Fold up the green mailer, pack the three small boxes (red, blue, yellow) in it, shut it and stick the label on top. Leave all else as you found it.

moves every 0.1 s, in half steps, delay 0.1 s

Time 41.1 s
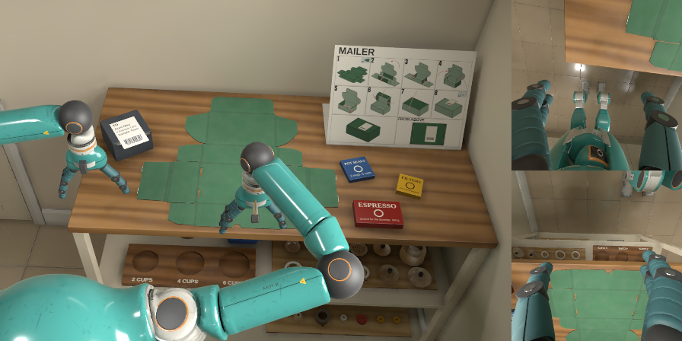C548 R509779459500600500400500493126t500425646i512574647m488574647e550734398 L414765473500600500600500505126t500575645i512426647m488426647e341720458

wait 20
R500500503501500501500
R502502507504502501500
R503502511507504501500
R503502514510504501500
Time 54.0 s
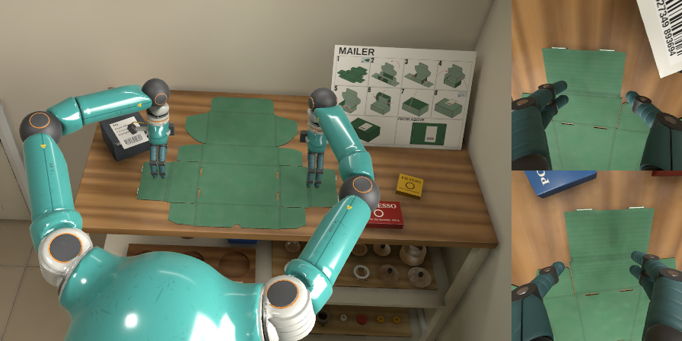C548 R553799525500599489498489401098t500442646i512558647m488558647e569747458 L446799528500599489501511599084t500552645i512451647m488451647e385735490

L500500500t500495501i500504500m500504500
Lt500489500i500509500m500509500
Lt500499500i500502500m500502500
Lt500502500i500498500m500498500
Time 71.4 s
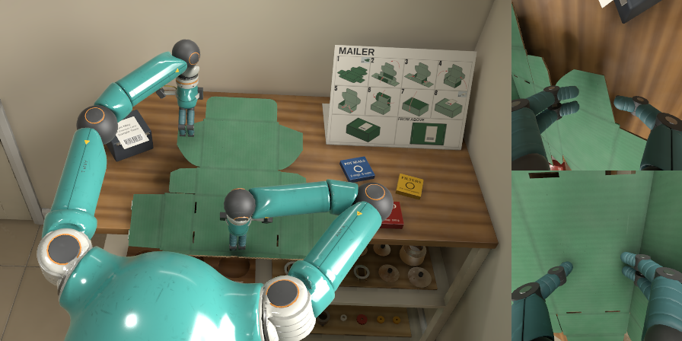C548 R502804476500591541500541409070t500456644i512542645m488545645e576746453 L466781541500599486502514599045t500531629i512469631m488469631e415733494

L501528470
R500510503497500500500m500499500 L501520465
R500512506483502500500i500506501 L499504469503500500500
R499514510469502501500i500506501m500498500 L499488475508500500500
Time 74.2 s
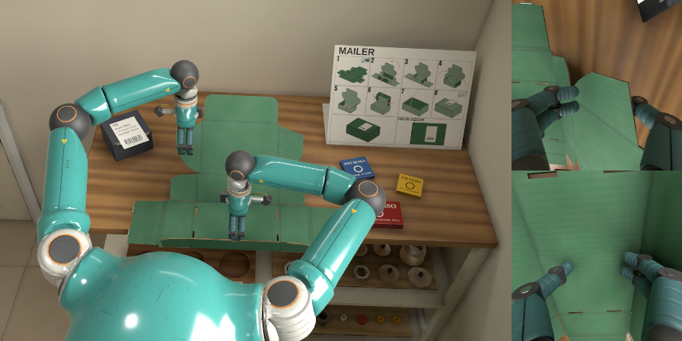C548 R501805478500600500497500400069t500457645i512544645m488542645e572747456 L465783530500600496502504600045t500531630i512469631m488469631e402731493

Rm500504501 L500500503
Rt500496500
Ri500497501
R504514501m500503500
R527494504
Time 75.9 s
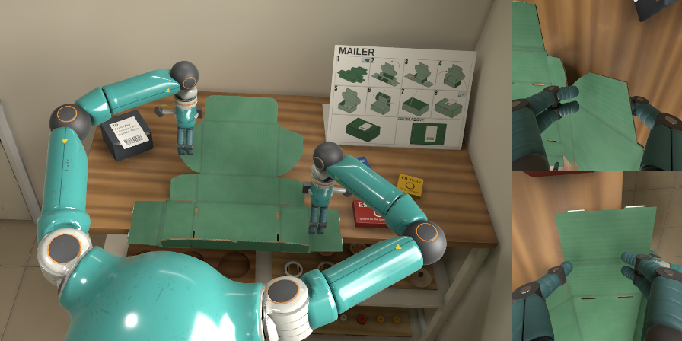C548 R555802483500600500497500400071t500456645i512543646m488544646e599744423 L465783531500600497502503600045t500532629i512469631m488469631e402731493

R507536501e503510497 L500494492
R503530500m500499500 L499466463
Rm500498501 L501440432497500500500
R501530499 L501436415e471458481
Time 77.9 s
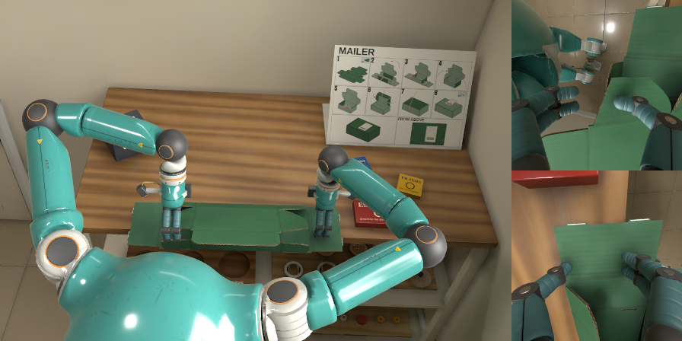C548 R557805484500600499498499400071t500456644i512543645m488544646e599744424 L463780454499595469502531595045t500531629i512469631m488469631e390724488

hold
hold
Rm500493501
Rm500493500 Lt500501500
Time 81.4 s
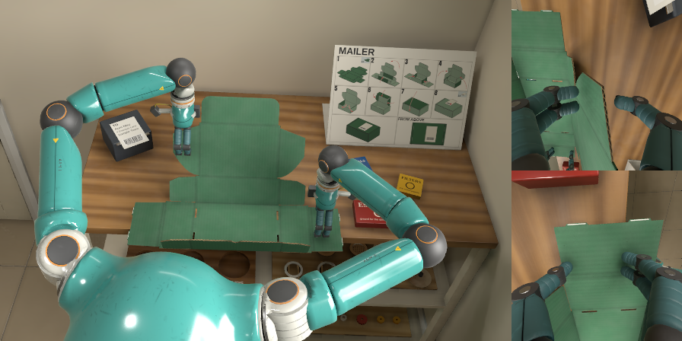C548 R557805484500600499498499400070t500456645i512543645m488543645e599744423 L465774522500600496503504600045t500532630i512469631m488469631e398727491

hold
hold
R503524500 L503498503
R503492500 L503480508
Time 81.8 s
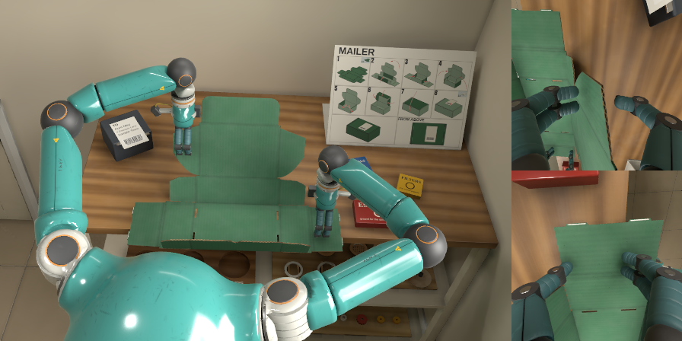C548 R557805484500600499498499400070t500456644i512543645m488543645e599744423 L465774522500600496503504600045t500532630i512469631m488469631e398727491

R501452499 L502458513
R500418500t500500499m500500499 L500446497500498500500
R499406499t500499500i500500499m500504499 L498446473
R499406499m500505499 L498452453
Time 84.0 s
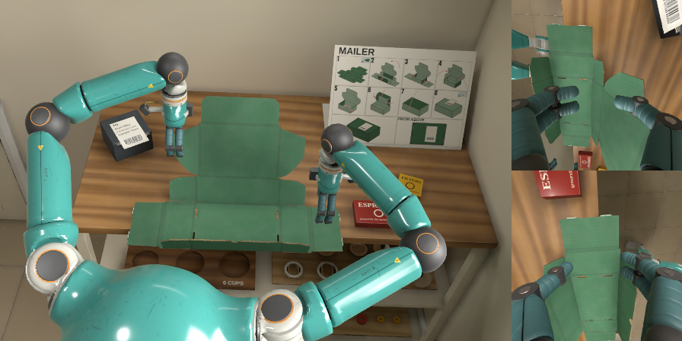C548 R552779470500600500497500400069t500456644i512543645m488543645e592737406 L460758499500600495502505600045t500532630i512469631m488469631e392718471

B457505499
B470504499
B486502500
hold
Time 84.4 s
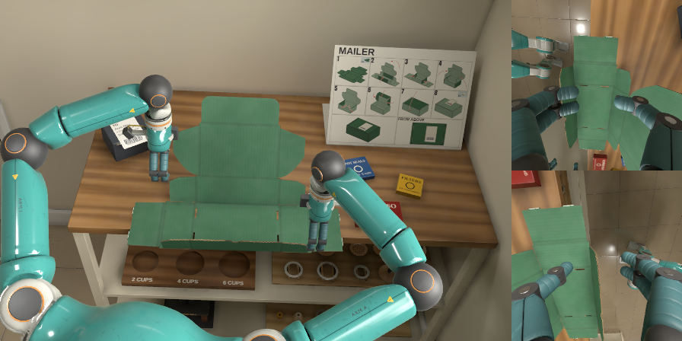C548 R546778452500600500497501400069t500456644i512543645m488543645e587736392 L454758482500600496502504600045t500532630i512469631m488469631e387718458

hold
hold
hold
hold
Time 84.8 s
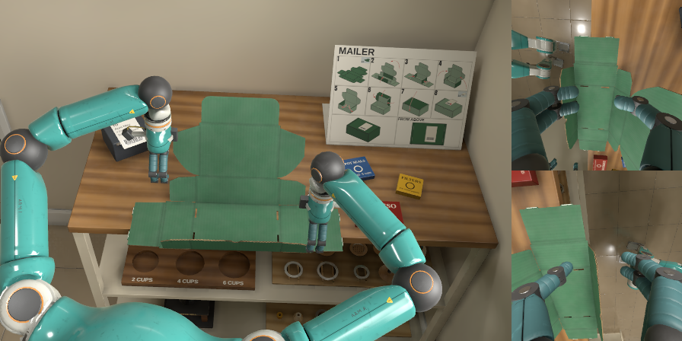C548 R547779454500600500497500400069t500456644i512543645m488543645e587737393 L455758483500600495502505600045t500532630i512469631m488469631e387718458

hold
hold
L537524496
L573550493503500500500
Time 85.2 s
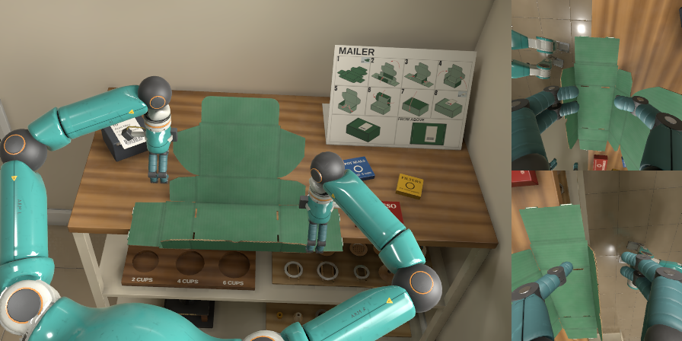C548 R547779453500600500497500400069t500456644i512543645m488543645e587736393 L457760483500600495502505600045t500532630i512469631m488469631e389719459

L590562492504500501500
R502500507t500502497i500498497m500498497 L589560491506500500500
R504500542t500504500i500497500m500497500 L587560490
R509502583t500502497i500497496m500497496 L585560493504500498500
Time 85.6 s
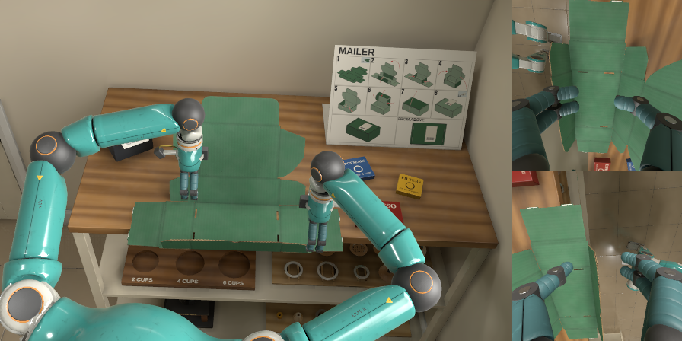C548 R547779457500600500497500400066t500458642i512541644m488541644e586737396 L476773480499600498502502600045t500532630i512469631m488469631e405724462

R509510606t500504498i500498500m500499500 L576570496
R511518610t500510498i500493499m500493499 L559582496
R514532602501498499500t500502495i500497493m500497493 L531592496
R518550594t500501494i500498493m500497493 L510602498501500499500e504540510
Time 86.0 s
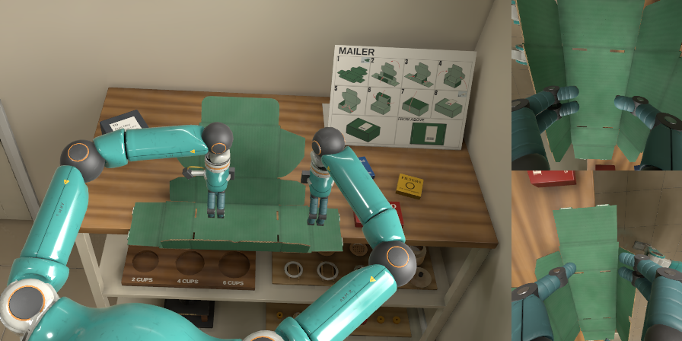C548 R550783480499600499497499400053t500465640i512536642m488536642e576741412 L489790479499600499502501600045t500532630i512469631m488469631e416732463

R523570580504500498500i500500493m500500493 L500596500e496540510
R526584572504500498500t500500496i500498493m500498493 L500586500
R528590566i500496494m500496494 L499570499
R521584556i500496496 L500550500
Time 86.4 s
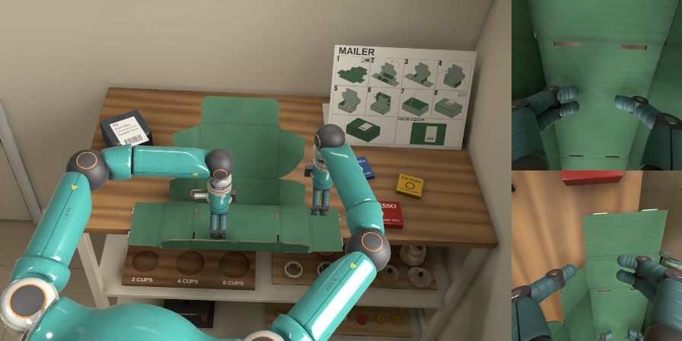C548 R555799495499600500498500400052t500464634i512533632m488533632e566748422 L489809479500600500502500600045t500531630i512469630m488469630e416741465

R487554531t500501498m500498498 L499530501
R452522510t500502497 L497530500
R438504496504498498500t500503496
R439500489506500500500t500502500i500499499m500498500 Li500500503m500500503
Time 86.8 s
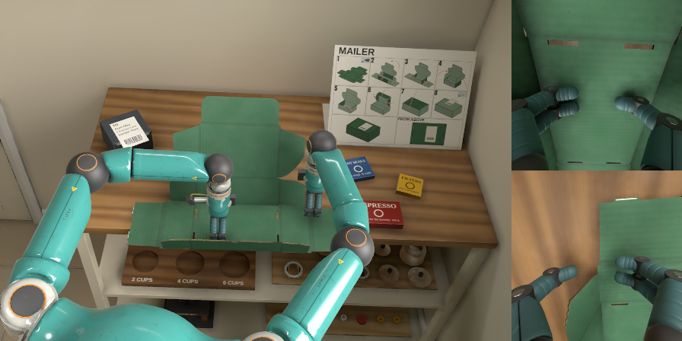C548 R548806498500600501498501400048t500466631i512531631m488531631e563752425 L489809479501600500502500600045t500532628i512470628m488470629e415741465

R460492475516500501500t500504500i500496498m500496499 Lt500500502
R481486459521500501500t500500501i500499500m500499500 Li500499504
R487478444504500501500t500503498i500497499m500498499 Lt500500503m500499504
R476474438484500502500t500501498i500502501m500502501e515476484 L499528501
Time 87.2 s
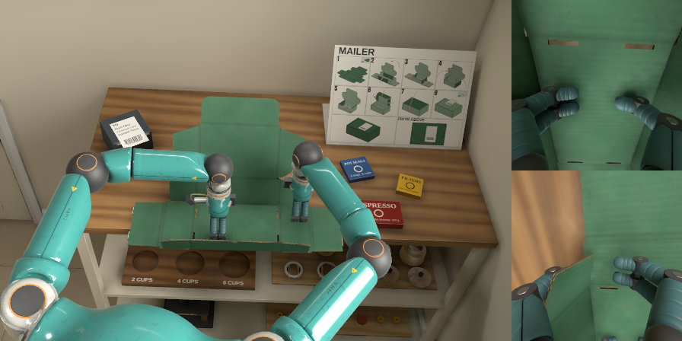C548 R541803490501599510498511401045t500467631i512529630m488529630e572750417 L489809479501600500502500600045t500532628i512470629m488470629e415741465

R458476446480500500500 Li500499505
R444482457486500500500t500501498 Li500499505m500499504
R433490475i500501500m500501500 Lm500499504
R433496489t500501499
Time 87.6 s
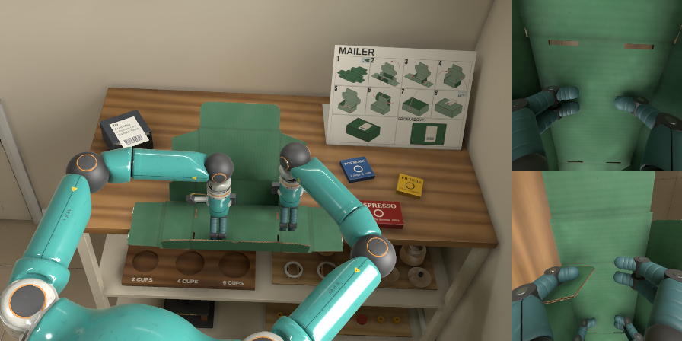C548 R530798480501600501498501400045t500468629i512531631m488530631e571747419 L489809479501600500502500600045t500532629i512470630m488470630e416741465

R458500498 Li500498504m500498504
R493502502 Lt500499502
R545504508 Li500497504
R588506512 Lm500497504
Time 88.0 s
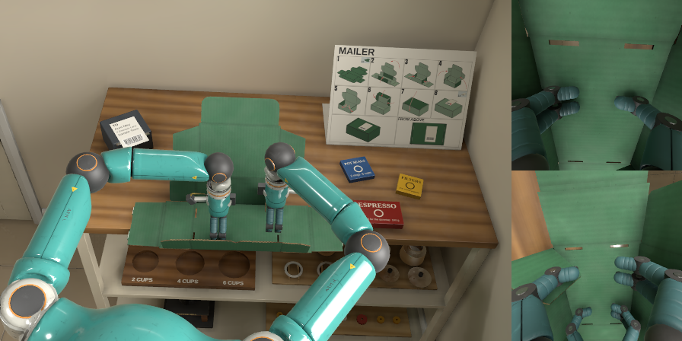C548 R528798480500600501498501400045t500469629i512531630m488530631e570747419 L489809479501600500502500600045t500532629i512470630m488470630e416741465

R611506512
R610506506t500500501 Li500497504
R602508489503502500500 Lt500500502
R587512470506506500500
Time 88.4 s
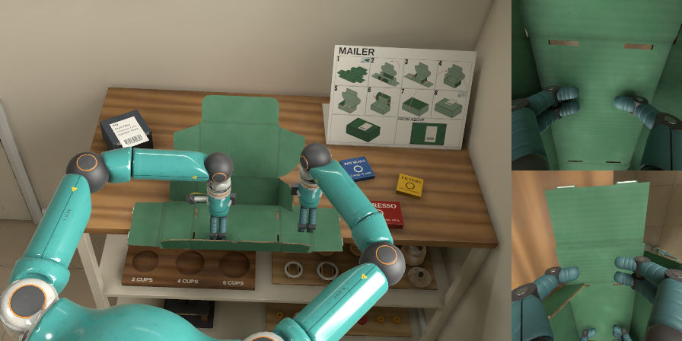C548 R550799479500600501497501400045t500469629i512531630m488530631e578748410 L489809479501600499502501600045t500531630i512470630m488470630e416741465

R552520439510510498500
R518528412513514498500 Lm500497504
R502532397514514500500e551478391
R495528404513514501500 Li500497505
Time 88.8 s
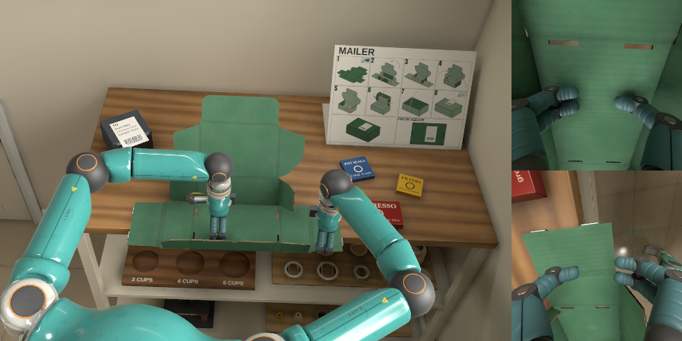C548 R557804462502599511489511401045t500469629i512531630m488530631e590745390 L489809479501600499502500600045t500531630i512470630m488470630e415741465

R471518450507510501500
R443508498
R436502527493500502500 Li500496504
R446500537487502502500 Lm500496503
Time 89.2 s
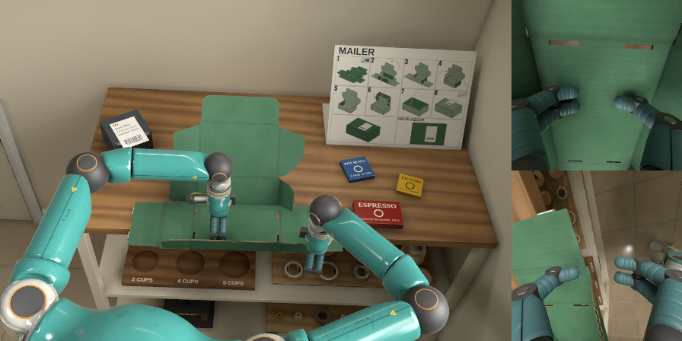C548 R547806457502599513484513402045t500469629i512531630m488530631e590746390 L489808479501600499502501600045t500531630i512470631m488470631e416741465

R471496547483510503500 Li500496504
R496492557479516505500
R497490564483520503500 Lt500501501i500496504m500496503
R486492570493516502500
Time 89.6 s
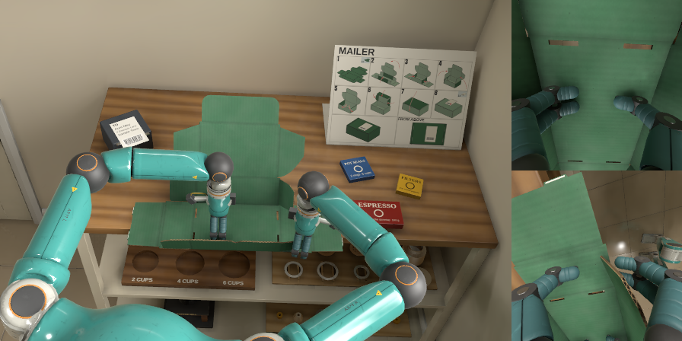C548 R543804468500600500474500403046t500469629i512531630m488532631e582749405 L489808479501600499502501600045t500531630i512470631m488470631e416741465

R467492566500498500500
R452494556501478499500m500497499
R440498539501468499500m500497499 Li500495504
R436498527500466500500m500498499
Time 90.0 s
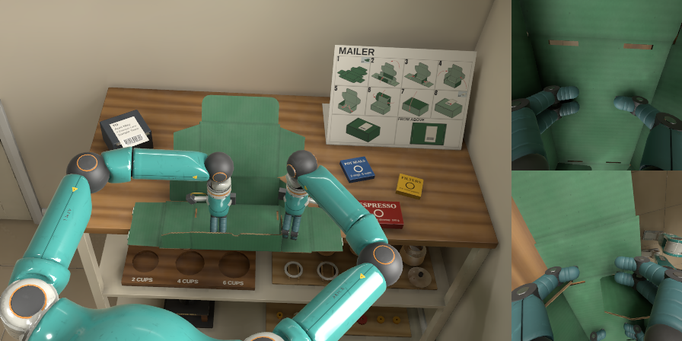C548 R534803479500600500485500401045t500469630i512531630m488530631e573750417 L489809479501600499502501600045t500531630i512470630m488470630e416741465

R438500513500474500500e467496532
R448504503500486500500e478492517 Lt500502501
R470502499500494500500e487498510 Lm500496503
Rt500499500
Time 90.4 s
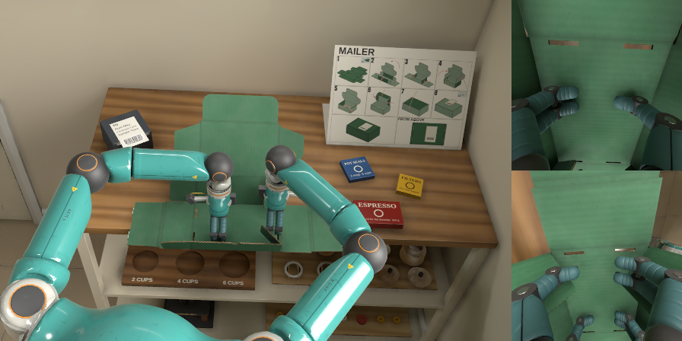C548 R523802481500600500498500400044t500469630i512531630m488529630e567749421 L489809479501600499502501600045t500531629i512469630m488469630e416741465

Rm500501501
hold
Lm500495504
Lt500502502
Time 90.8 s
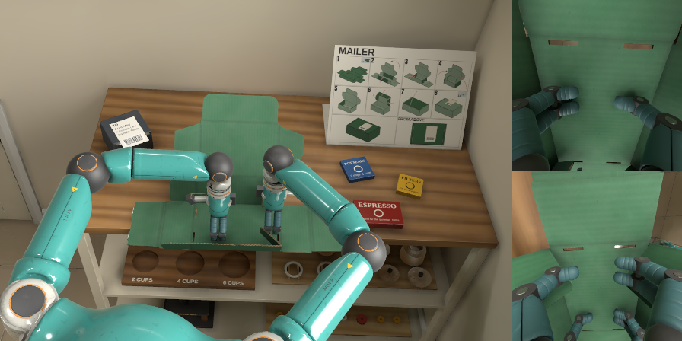C548 R523802481500600500499500400045t500468630i512531630m488530631e568749422 L489809479501600499502501600045t500531629i512470630m488470630e416741465

R500504503m500501500
hold
Li500494505
hold
Rm500501500
R506502503t500498500i500502500m500503500
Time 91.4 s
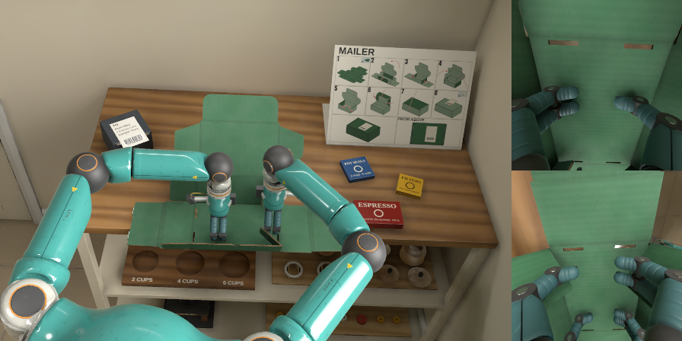C548 R523802481500600500498500400045t500468630i512531630m488530631e567749422 L489809479501600499502501600045t500531629i512470630m488470630e416741465

R528502502500502500500
R552504497500506500500t500498500
R562504490500510500500
R562504485500512500500m500502500 Lt500502503i500494506m500494505
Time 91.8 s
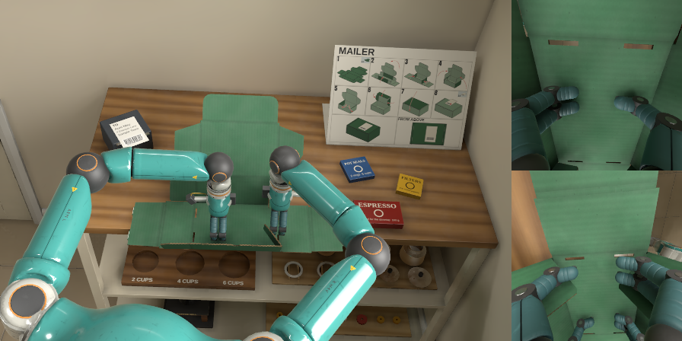C548 R531803480500600500495500400049t500466629i512532630m488532631e572749417 L489809479501600499502501600045t500531629i512470630m488470630e416741465

R560506480500514500500m500501500
R558506480500514500500m500500501
R537504491t500501500m500499500
R513504498
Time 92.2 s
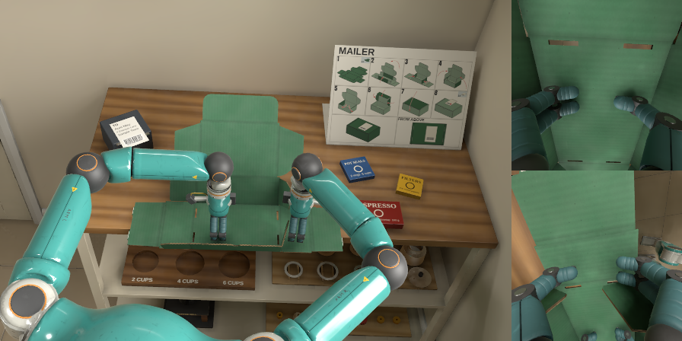C548 R543803475500600501486501401050t500466630i512532630m488533631e579749410 L489808479501600499502501600045t500531630i512470631m488470631e416741465

Rm500499500 Lt500503502i500493505m500494504
hold
hold
hold
R503502506 Lt500503501
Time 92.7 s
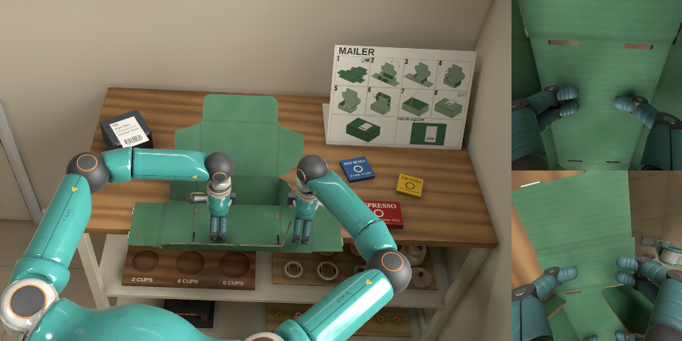C548 R543803475500600501486501401049t500467630i512532630m488532631e579749410 L489808479501600499502501600045t500531630i512470631m488470631e416741465

R502504507
Lm500494503
R502504504 Lt500503501
Li500493504
hold
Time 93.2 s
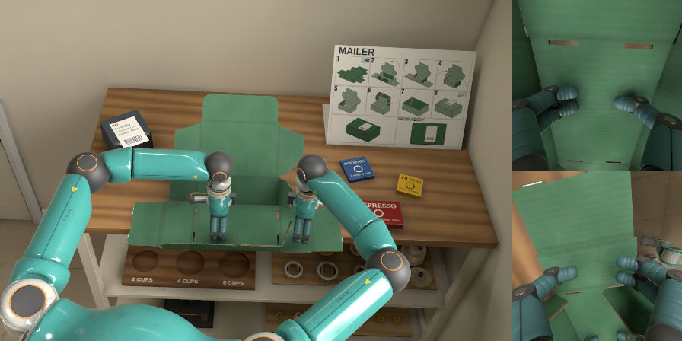C548 R543803476500600501486501401049t500467630i512532630m488532631e578749410 L489809479501600499502501600045t500532629i512470630m488470631e416741465

R501484501
R501442501
R500408503500496500500t500499501i500501501m500501501 Li500493505m500494504
R496404504499482499500
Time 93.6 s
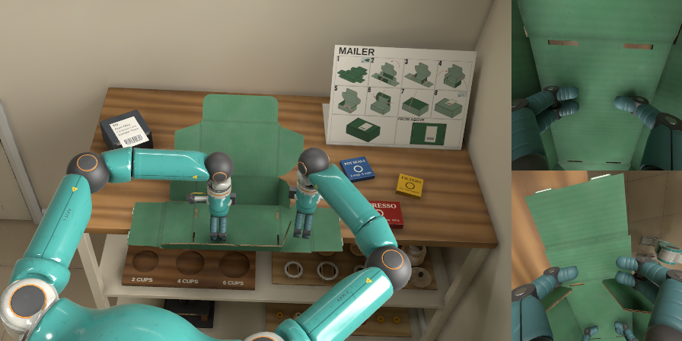C548 R543792476500600501487501401049t500467630i512533631m488533631e578745410 L489809479501600499502501600045t500532629i512469630m488469630e416741465

R490426504500464497500t500498503i500502504m500502503 Lt500503502
R485460505503448497500
R483488503504438496500t500498504i500503505m500503505e494486503 L499514499
R482500505506434494500i500502503m500502503e496496504 L499470499
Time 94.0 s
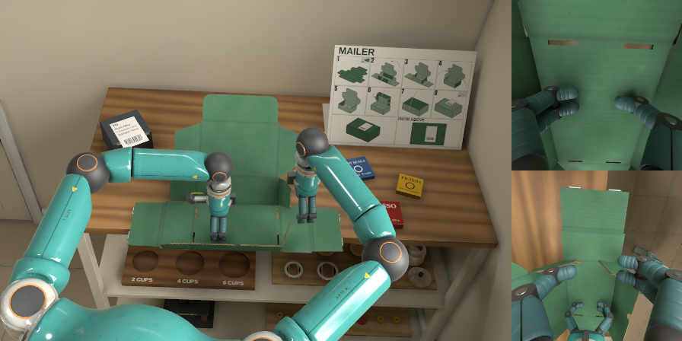C548 R541781476502600502522502403053t500465633i512535635m488535634e575740412 L489808479501600499502501600046t500532630i512469631m488469631e416741465

R482502505506432494500t500497504i500503504m500503504e497500503 L499424499
R482502502504432496500 L500390500t500499499i500500499m500501499
R483498500504432496500t500496504i500503504m500503504 L489392500t500498499i500505497m500504497
R482502502504432496500t500498503 L463412504499500501500i500506496m500505497
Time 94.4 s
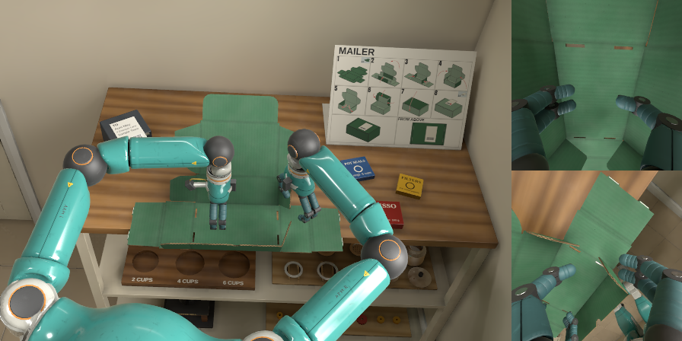C548 R537781477503600507567503426060t500461637i512539639m488538638e575740413 L488789479500600500502500600051t500533630i512465633m488466633e415731463

R482502502506432494500t500497504i500503504m500503504 L434440511496500502500
R480500503506434494500t500498503 L410472513494500500500
R483504503504434496500t500497504i500502504m500502504 L394492515493500499500
R483514503504432496500 L387502517492500500500e401500494
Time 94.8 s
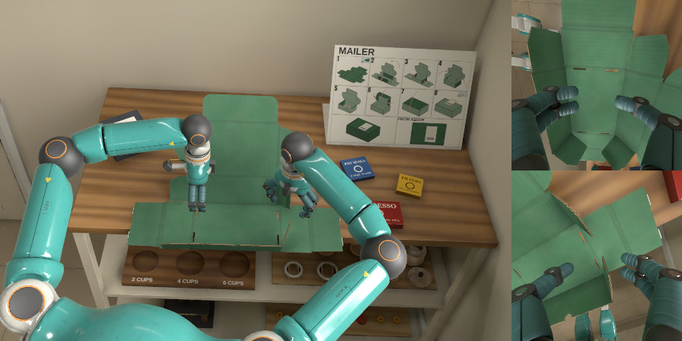C548 R533782478502599512595502468067t500458642i512542643m488542643e575741413 L470781482500600496502503600047t500532630i512469631m488469631e398728463

R484534502504440496500i500501502 L392512521492500500500
R490570502503462497500m500500501 L406530532492500500500
R490594502501484499500e507536498 L423554546492500503500
R480590500500496500500 L449574556492500503500
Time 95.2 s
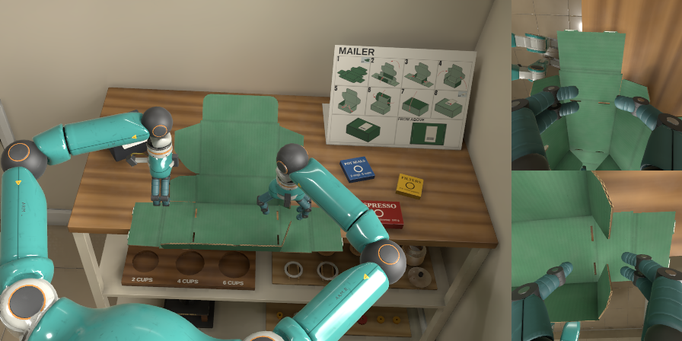C548 R530795478501599514600500498070t500456644i512543645m488543645e576747413 L450787489500600491502509600046t500532630i512469631m488469631e382732462

R472570501 L467584560493500502500
R476556499 L475588564494500500500
R484542499 L479578554
R493530499 L489542529497500500500
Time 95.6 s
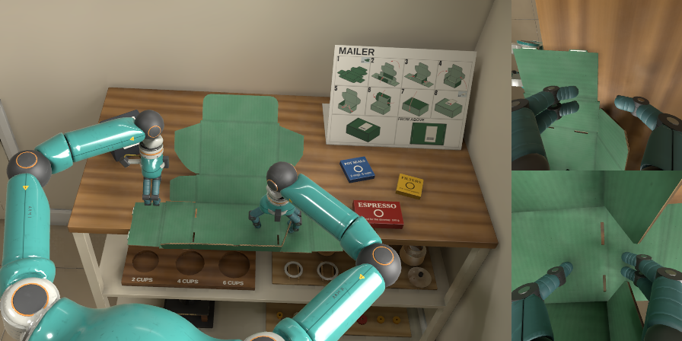C548 R525805478502599515600499498071t500456644i512543645m488545643e574752415 L444805502500599485502515599046t500532630i512469631m488469631e384742465

L499514510500498500500
Rt500498501m500495503
hold
Rm500494503 L500500503
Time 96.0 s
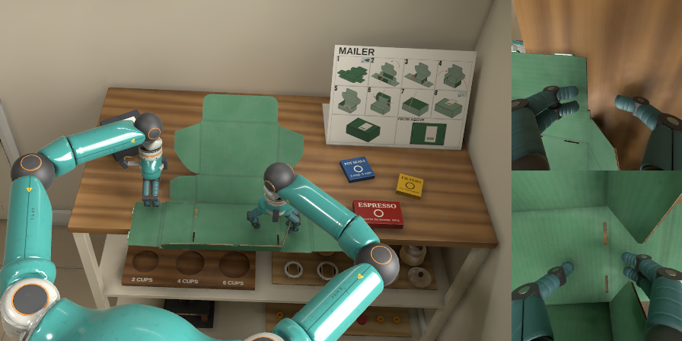C548 R525805478502599514600498498070t500457644i512543645m488546643e574752416 L444806503500599486501514599046t500532630i512469631m488469631e385743465

Rm500493503
Rt500497501m500493504 L502500504
Rm500492504 L503500506
hold
Rt500497500m500492503
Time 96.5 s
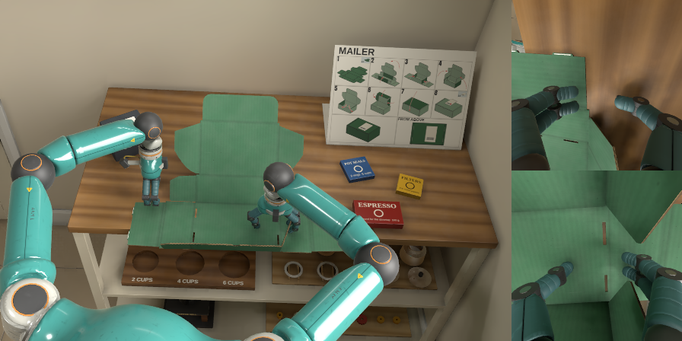C548 R525805478503599514600497498070t500457644i512543645m488545645e574752416 L444806503500599486501514599046t500532630i512469631m488469631e385743465

Rm500491502
Rm500491502
Rt500497500 L518502501
Rm500491502 L547502498e540492508
Rm500490502 L565502493e553496509
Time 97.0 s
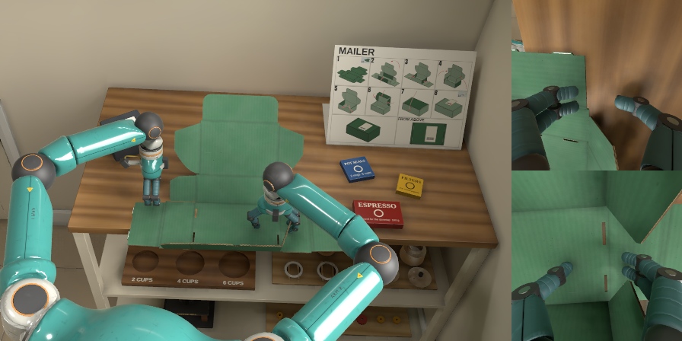C548 R525805478503599514600497498071t500456644i512543645m488545645e574751416 L447806503500599485501515599046t500532630i512469631m488469631e389743466

L568500493503500500500
Rm500490502 L551500488513500501500
Rm500489502 L527496484527500501500
L508492477534500499500
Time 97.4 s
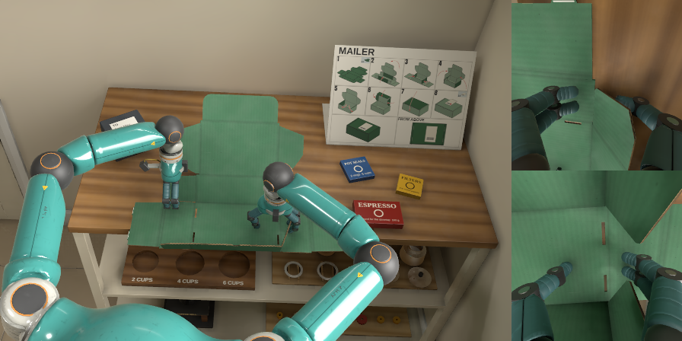C548 R525805478503599514600497498071t500456644i512543645m488544645e574751416 L459806500499600492501508600046t500532630i512469631m488469631e393741466

L502488469537500499500
L509482456518500498500
Rm500488502 L517476444490500499500t500499500
L534476444480500500500
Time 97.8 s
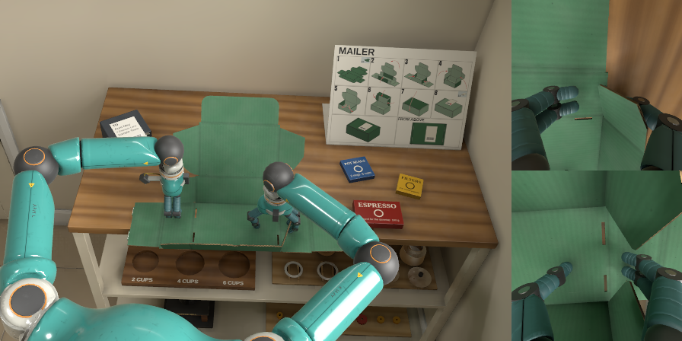C548 R525805478503599514600497498071t500456644i512543645m488544645e574751416 L460802492500599510501490599047t500533630i512469631m488469631e388736464

L554480452486500500500
L567486467492502500500t500498499e560490504
Rt500499500 L572494483t500497499
Rm500487501 L555498495t500498499
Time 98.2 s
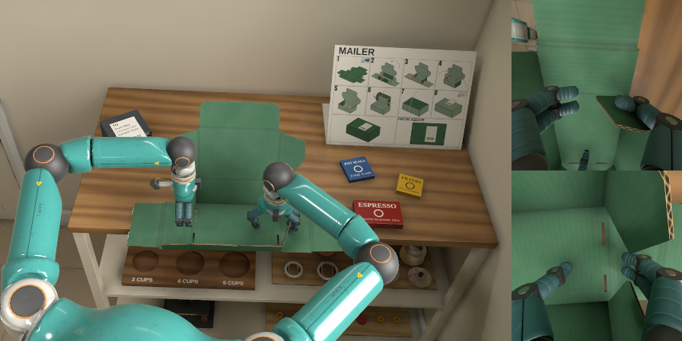C548 R525805478503599514600497498071t500455644i512543645m488544645e574751416 L471798482500600501501499600046t500532630i512469631m488469631e400735465

L525500499t500498499
L476504505t500500499
Rt500500501m500487502 L427506510
L397506512
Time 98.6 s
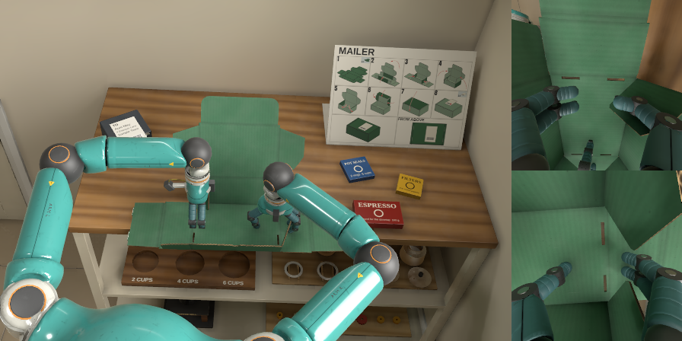C548 R526805478503599514600497498072t500455644i512543645m488543645e574751416 L472798482500600501502499600044t500530629i512469631m488469631e396735465

L391504509
L399508495501498501500t500501501
Rm500486501 L410512478504496501500e410490469
L438518449511492503500
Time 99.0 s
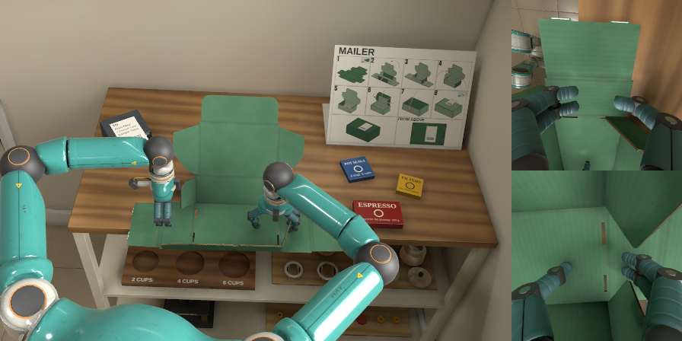C548 R525804478503599514600497498071t500456644i512543645m488544645e574751416 L450799482500600503501497600045t500531629i512469631m488469631e374734460

Rt500501500 L471526417517486502500
Rm500485501 L496530400521484501500
L503532395523486502500
L520524427517490502500
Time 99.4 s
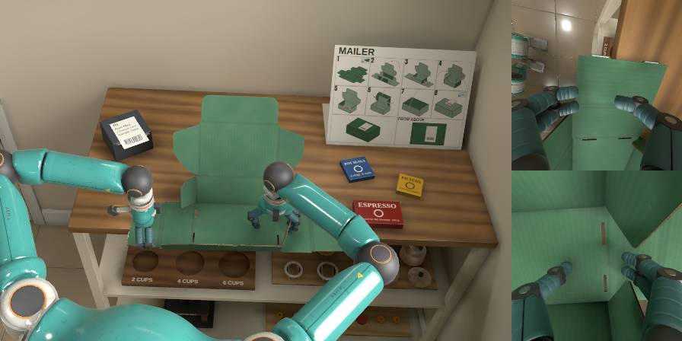C548 R525804478503599514600497498071t500455644i512543645m488544645e574751416 L443804464499599517491483598046t500532630i512469631m488469631e371733459

L545512479e560494521
L561504514497498500500e564498520
Rt500502499m500484500 L563500527494498500500e556502517
L545498532484498499500
